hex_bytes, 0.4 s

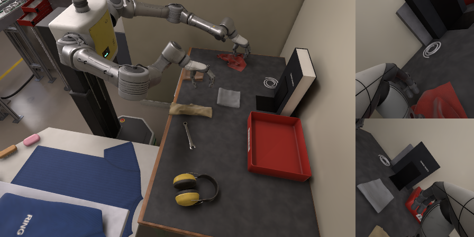R 124 720 795, 23 93 -27, 97 -25 -3, 55, tips 13 16 133, 25 86 136, 7 86 135, -11 86 132. L 421 833 1207, 15 99 6, -92 11 38, 42, tips 14 -22 134, 25 -80 136, 7 -80 135, -11 -81 131. Base. Camera 1820, -1 78 62, 100 1 0

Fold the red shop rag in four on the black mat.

8008008008008008007788008008008008008008008008008008008008218A77EA7B984A4FE981800800800800800800800800800800800800800800800
